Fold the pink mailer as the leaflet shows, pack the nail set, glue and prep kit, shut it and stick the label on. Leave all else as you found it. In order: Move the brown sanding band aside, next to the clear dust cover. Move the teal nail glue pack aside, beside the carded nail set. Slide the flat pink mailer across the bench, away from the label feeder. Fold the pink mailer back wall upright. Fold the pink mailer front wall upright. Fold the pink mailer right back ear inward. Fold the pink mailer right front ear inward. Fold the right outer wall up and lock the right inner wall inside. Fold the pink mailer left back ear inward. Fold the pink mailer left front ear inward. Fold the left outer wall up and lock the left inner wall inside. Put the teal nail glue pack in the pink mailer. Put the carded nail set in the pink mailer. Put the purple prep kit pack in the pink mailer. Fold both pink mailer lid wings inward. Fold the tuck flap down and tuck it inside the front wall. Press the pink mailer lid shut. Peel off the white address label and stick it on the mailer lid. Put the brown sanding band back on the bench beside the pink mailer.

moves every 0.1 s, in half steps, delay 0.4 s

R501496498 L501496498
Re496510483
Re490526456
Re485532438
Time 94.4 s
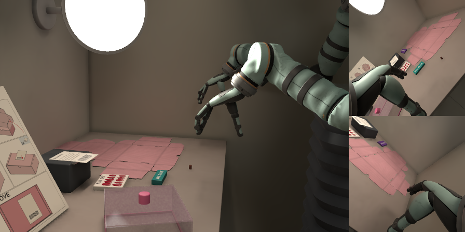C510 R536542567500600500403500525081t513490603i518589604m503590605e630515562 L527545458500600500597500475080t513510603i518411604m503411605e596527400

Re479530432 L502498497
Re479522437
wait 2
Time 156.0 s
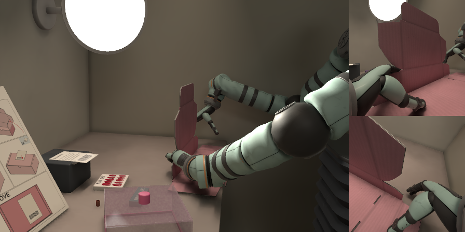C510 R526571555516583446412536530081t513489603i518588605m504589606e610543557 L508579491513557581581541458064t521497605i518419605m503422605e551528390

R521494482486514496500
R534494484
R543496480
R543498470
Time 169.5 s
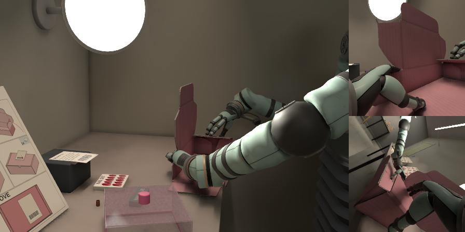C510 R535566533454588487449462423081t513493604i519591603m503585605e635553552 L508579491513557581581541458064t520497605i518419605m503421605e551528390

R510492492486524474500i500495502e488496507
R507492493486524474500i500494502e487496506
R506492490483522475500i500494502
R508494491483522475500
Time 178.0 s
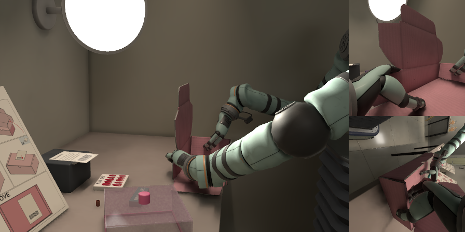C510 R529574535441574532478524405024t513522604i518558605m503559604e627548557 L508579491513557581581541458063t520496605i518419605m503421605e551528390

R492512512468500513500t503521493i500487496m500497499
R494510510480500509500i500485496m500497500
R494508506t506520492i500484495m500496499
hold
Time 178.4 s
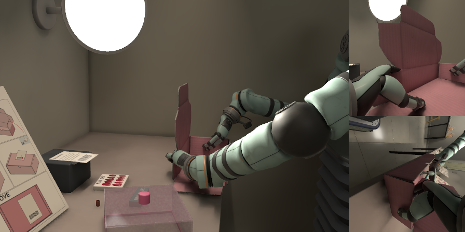C510 R528575536432569524479513403017t511526603i517556604m503554603e632549556 L508579491513557581581541458063t520496605i518419605m503421605e551528390

R494506501t507521492i499482494m501494498
R494502501
R494498501t507522490i499481493
R494496501t507524489i500481493m500494497
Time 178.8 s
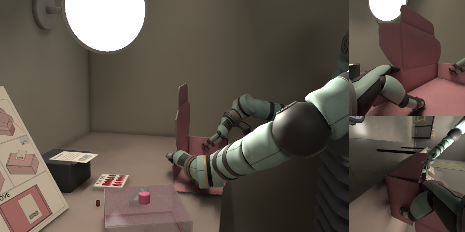C510 R528575537428567515479500402015t510528603i518557605m503554604e634550556 L508579491513557581581541458063t520496605i518419605m503421605e551528390

R497492501t507526488i500479492m500491496
hold
Rt507528487i499478492
hold
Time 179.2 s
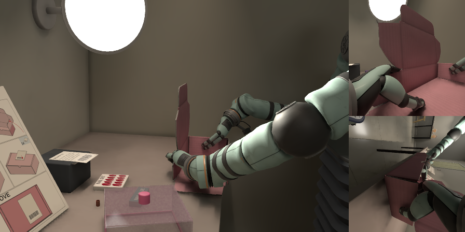C510 R528575537428568515479500402014t511528603i517555605m504554604e633550556 L508579491513557581581541458063t520496605i518419605m503421605e551528390

Rt507530485i499480492m500492497
Rt507529484i498482492m500491497
Rt506530484i496482492m500491497
R500496496t505531482i493483491
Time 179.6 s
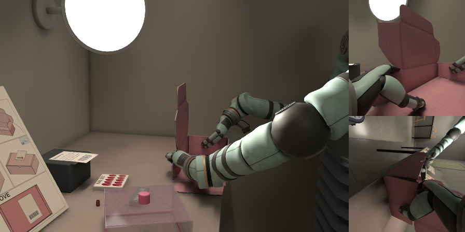C510 R527574538428568515479500402008t512530603i518551604m504551603e633549557 L508579491513557581581541458063t520496605i518419605m503421605e551528390

R500494496t505532481i496482490
R498494496
R498494496t506533479i497480489m500490495
R498494496
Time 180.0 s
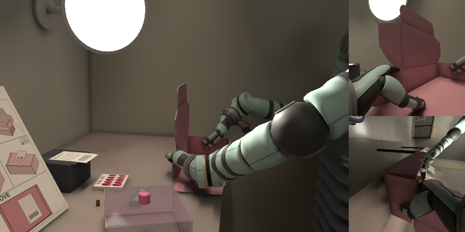C510 R527574538428568516479500402004t514532603i520547604m504549603e634549557 L508579491513557581581541458063t520496605i518419605m503421605e551528390

hold
hold
R499508497e499508487
R499520497497500501500t507527485i499484492m502493496
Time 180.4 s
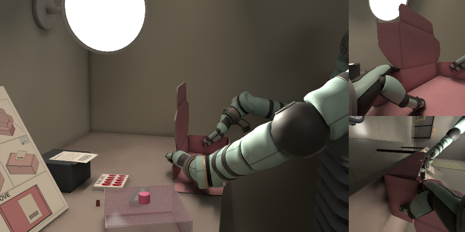C510 R527573538428568516479500402003t512532603i517547604m503549603e633549557 L508579490513557581581541458063t521496605i518419605m503421605e551528390

R499526494t506521490i499489495m501495498
R500528496498500499500t505515494i499493497m501498499
R498532496t503513496i499494498m500500501
R497530498t504511497i500496499
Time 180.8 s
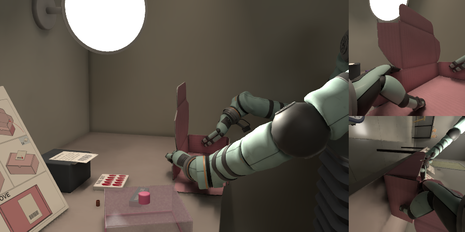C510 R527574538428568515479500402003t512532603i518547604m502549603e634550556 L508579491513556581581541458063t520496605i518419605m503421605e551528390

R498524496t504510497i500497499m500501501
R499526497t504509497i500498499
R498526499t505508497
Rt505508498i500499500m500501500
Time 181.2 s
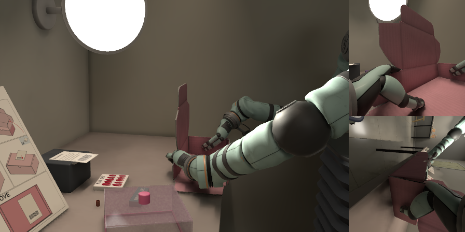C510 R528578538428567515479499402005t510531603i517547604m503549603e634551554 L508579491513557581581541458063t519496605i518419605m503421605e551528390

Rt505507498
hold
hold
R497518501t505512496i500496498m500499499 L502506504497496486500
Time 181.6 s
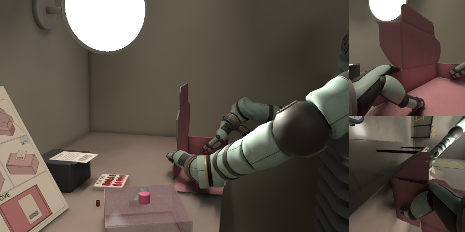C510 R528579537429569515478499402007t508529603i517547603m503550604e633551554 L509579490513557581581541458062t519495605i518419605m503421605e551528391

R496516502502496508500t506519493i500492497m500497499 L500498504493490474500t494507499m500499500
R496512502m500497499 L501492506493488470500i500500501m500498500
R497510501502496508500t506519493i500492497m500497499 L503486507493488470500i500499500e557572496
R497508501t505519493 L500484500493490470500t499502500m500498500e562570507
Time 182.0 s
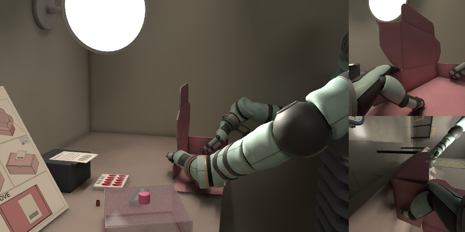C510 R528579537430570515478499402008t509529603i517547604m503550604e633550555 L509579490513557581581541458062t519495605i518419605m503421605e551528391

R499506502501496506500 L496482491492488471500t499503500i500498500m500497500e538540508
R499504502501494506500i499491496 L494482480495490471500t499505500i500496500m500495500e510508492
R499502502 L492484469499492468500
R499502502 L490484460503496469500i500498500
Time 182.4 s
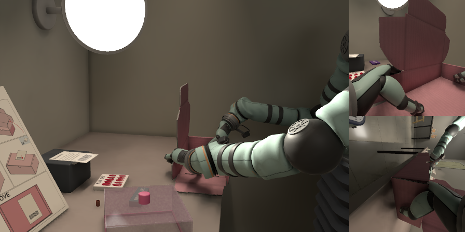C510 R528579538430570514480499402005t510530603i518546604m503548603e633550555 L509577491518559579591521463069t513501604i518419606m503420605e558537388

R500500500502496504500 L490484453506498468500
R502498501 L491486451504498467500
R501496503 L491486454504498472500
Rt504518493i499488495m500495498 L497488472504500483500
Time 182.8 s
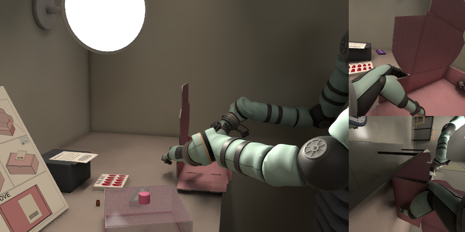C510 R527579538429569513482500402005t510531603i518548604m503549603e633550556 L507574487526557578595498470078t512506604i518415605m503416605e562541387

R503498499501498503500t504515495i499490496m500496499 L501494491502500494500
Rt504512496i500492497m500497499
R501498498
R502498497 L504498498
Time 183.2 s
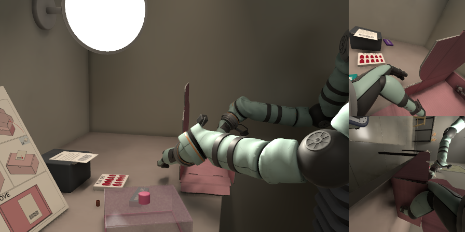C510 R527578538428569512483501401005t510531603i518548604m503549604e633550556 L505570476538545581592475471079t512507604i518414605m503415605e559537378

R510498488499500502500 L510498488
R520498477 L520498477
R524498470t503514495 L523498472500502500500
R524498470t503512496 L523498472
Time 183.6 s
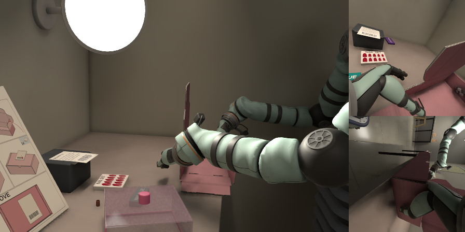C510 R527578538428568512484501401005t510531604i518548604m503549604e633550556 L505570476538545581592474471079t512507604i518414605m503415605e559537378

R524498470500502500500 L523498472
R522498473 L519498474
R514498485 L512498484
hold
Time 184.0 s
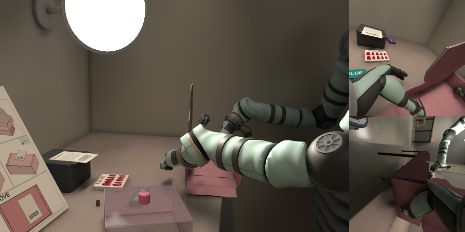C510 R531578533428568512484500401005t510531604i518548604m503549604e638551555 L509570471539545581592474471079t512507604i518414605m503415605e562537372

R501498498
Re497504493
hold
hold
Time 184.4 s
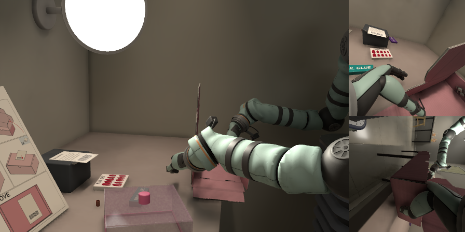C510 R535578529428568513483500401005t510531604i518548604m503549604e640552553 L512570466539545581592474471079t512507604i518414605m503415605e564537368

hold
hold
R503498499
R504498498
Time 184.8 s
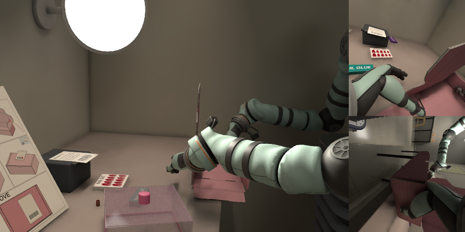C510 R535578529428568512483500401005t510531604i518548604m503549604e640552552 L512570467539545581592474470079t512507604i518414605m503415605e564537368

hold
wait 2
R500496500500508500500
R497496501500514500500
R498496499500510500500
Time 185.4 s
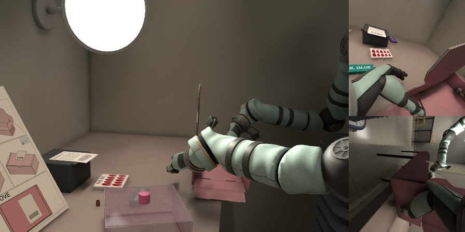C510 R535578529428568512483500401005t510531604i518548604m503549604e640552552 L512570467539545581592474470079t512507604i518414605m503415605e564537368

hold
hold
hold
Re499514476
